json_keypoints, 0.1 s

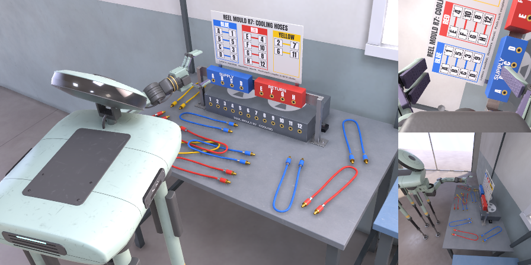R 810 -35 348, 80 -59 10, -6 -23 -97, 120. Base. Camera -674 -620 1210, 73 32 -60, 32 -94 -11
{"arm": {"points": [713.9, 36.1, 336.5, 813.9, -18.4, 416.1, 806.2, -51.2, 280.3]}, "base": [0.0, 0.0, 0.000]}

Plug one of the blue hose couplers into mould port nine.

{"arm": {"points": [715.7, 57.4, 326.5, 840.5, 21.2, 375.4, 803.0, -13.7, 245.1]}}
